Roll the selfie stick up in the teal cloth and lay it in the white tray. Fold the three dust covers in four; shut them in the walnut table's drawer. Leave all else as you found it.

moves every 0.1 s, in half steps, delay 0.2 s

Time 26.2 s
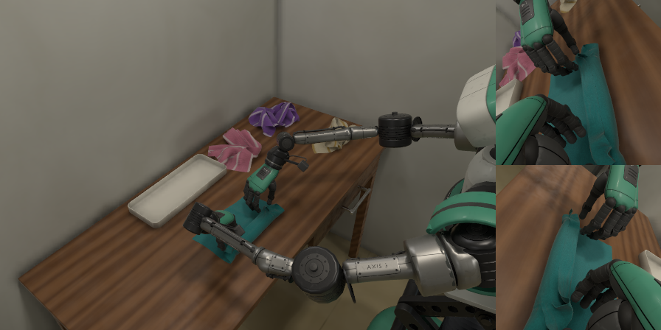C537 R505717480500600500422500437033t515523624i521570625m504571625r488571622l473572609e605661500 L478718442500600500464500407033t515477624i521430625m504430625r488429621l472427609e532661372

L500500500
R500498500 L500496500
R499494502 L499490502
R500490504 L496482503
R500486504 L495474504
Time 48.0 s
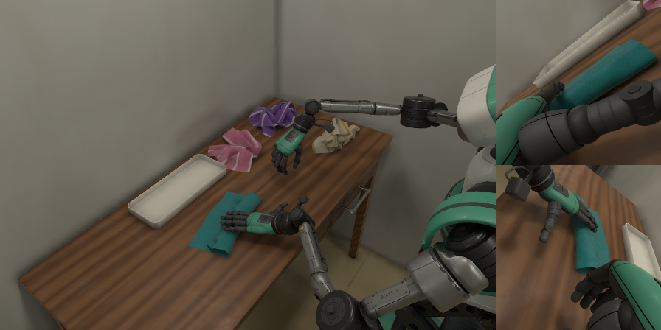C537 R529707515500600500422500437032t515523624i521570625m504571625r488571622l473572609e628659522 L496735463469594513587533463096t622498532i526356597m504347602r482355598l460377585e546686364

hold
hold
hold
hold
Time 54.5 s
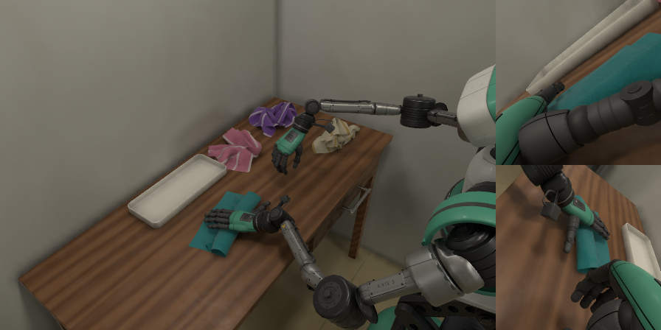C537 R529707515500600500422500437032t515523624i521570625m504571625r488571622l473572609e628659522 L482739468468594514586535463096t622498532i526356597m504347602r482355598l460377585e546686373

hold
L500490500
L500482500
L501476498
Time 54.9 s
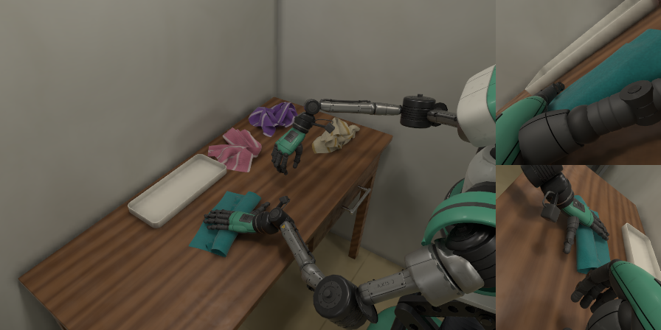C537 R529707515500600500422500437032t515523624i521570625m504571625r488571622l473572609e628659522 L482739468468594514586535463096t622498532i526356597m504347602r482355598l460377585e546686373

L505474496
L512476495501500503500
L520482493503500504500
L532490488502502505500
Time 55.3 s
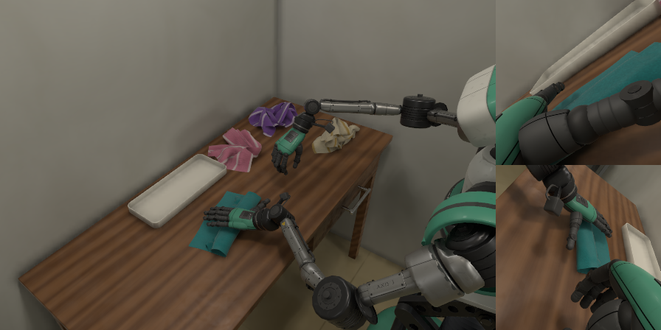C537 R529707515500600500422500437032t515523624i521570625m504571625r488571622l473572609e628659522 L482735468468594514586535463096t622498532i526356597m504347602r482355598l460377585e545685371

L538496485503502506500
L541502484503500506500
L538504485503500506500e508508474
L532508488502502505500
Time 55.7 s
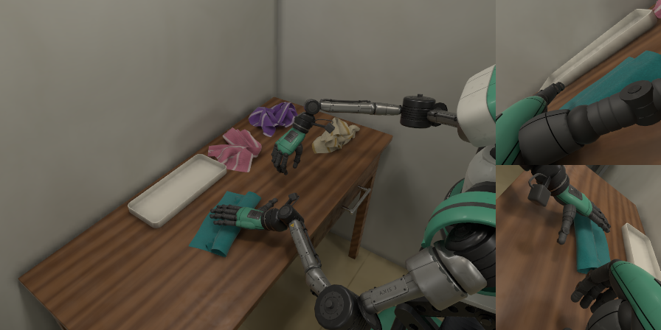C537 R529707515500600500422500437032t515523624i521570625m504571625r488571622l473572609e628659522 L488732466464592516584540463096t622498532i526356597m504347602r482355598l460377585e547687366

L523510492500502504500
L512510495501500503500
L505512496
L501510498
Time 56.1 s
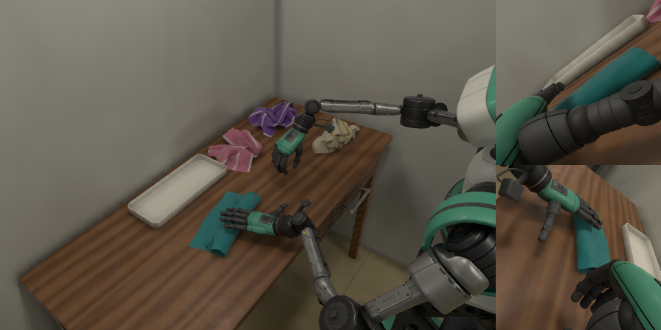C537 R529707515500600500422500437032t515523624i521570625m504571625r488571622l473572609e628659522 L495733463460590518582544463096t622498532i526356597m504347602r482355598l460377585e548688361

hold
hold
hold
L499500502
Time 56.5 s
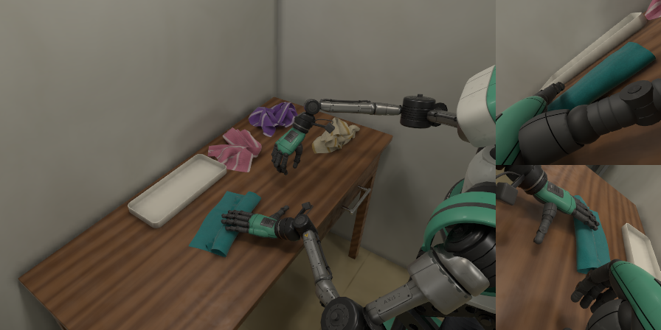C537 R529707515500600500422500437032t515523624i521570625m504571625r488571622l473572609e628659522 L496735463460590518582544463096t622498532i526356597m504347602r482355598l460377585e549689361

L499504502
L497506501
L497506501
L497504501
L499504502
